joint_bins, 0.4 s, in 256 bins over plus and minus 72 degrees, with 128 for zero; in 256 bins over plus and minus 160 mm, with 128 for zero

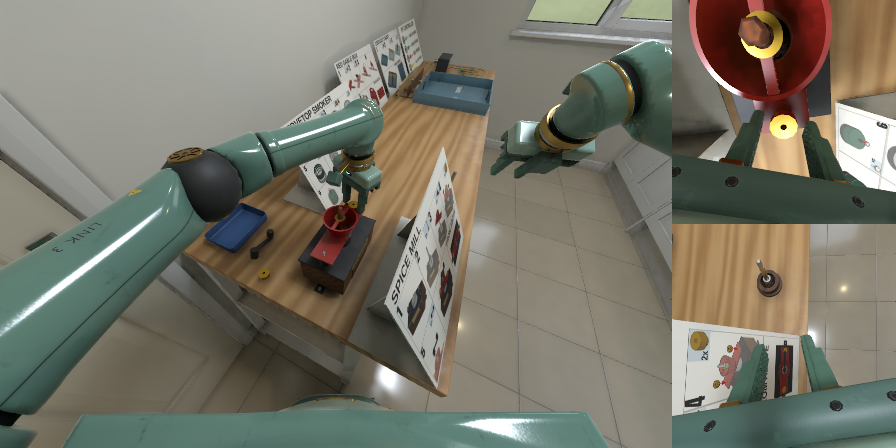R joints 89 66 -72 112 -146 106 23, 520 -362 1125, 46 -12 -88, -24 -97 1, 36. L joints 88 -8 -85 47 115 -108 -141, 549 -48 1003, 1 0 -100, 76 65 1, 42. Torso joints 375. Base. Head 0 49. Camera 131 -1 1408, 65 0 -76, 0 -100 0

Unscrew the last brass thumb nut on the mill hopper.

128 128 128 128 128 128 128 83 127 128 128 127 127 129 127 97 128 128 128 128 128 128
